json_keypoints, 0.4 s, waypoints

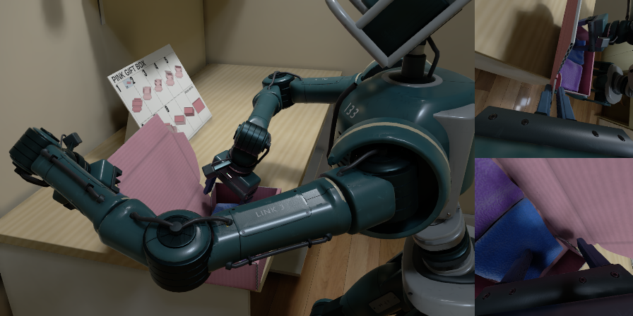R 412 -33 846, 40 -13 -91, 85 -31 42, 88. L 505 229 967, -31 -55 -78, -90 -10 43, 12. Base. Camera 42 874 1441, 31 -84 -44, -94 -33 -2
{"right": {"points": [364.1, -17.3, 954.5, 365.9, -16.3, 823.0, 457.9, -49.9, 868.2]}, "left": {"points": [541.7, 294.5, 1060.0, 490.2, 227.3, 973.4, 518.9, 230.3, 959.9]}, "base": [0.0, 0.0, 0.000]}

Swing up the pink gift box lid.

{"right": {"points": [364.5, -18.2, 946.3, 366.7, -17.7, 814.6, 459.0, -52.1, 861.0]}, "left": {"points": [538.0, 298.6, 1058.7, 488.8, 231.1, 971.0, 517.6, 234.1, 958.3]}, "base": [0.2, -0.3, 0.000]}
